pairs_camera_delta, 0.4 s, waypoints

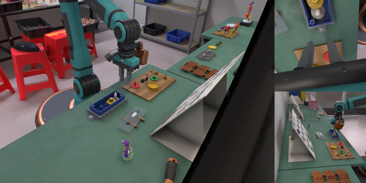R -54 -49 903, -7 82 56, -79 -39 47, 28. Camera 570, 6 -82 -57

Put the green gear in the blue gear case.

position x=+108 y=-62 z=+104 rotation rx=+0.3 ry=+0.2 rz=-0.3
